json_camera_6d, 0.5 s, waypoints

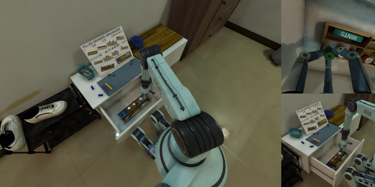R 40 10 1094, -1 48 88, -89 40 -23, 19, tips 0 -15 146, 18 10 146, -15 9 146. Base. Camera 1048, 0 -47 -89
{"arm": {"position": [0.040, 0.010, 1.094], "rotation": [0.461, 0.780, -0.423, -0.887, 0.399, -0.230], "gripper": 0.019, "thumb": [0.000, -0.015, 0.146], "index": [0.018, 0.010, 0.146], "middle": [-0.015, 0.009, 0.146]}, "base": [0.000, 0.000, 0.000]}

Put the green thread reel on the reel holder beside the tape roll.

{"arm": {"position": [0.040, 0.015, 1.105], "rotation": [0.461, 0.780, -0.423, -0.887, 0.400, -0.230], "gripper": 0.005, "thumb": [0.000, -0.007, 0.142], "index": [0.004, 0.003, 0.139], "middle": [-0.001, 0.004, 0.139]}, "base": [0.000, 0.000, 0.000]}
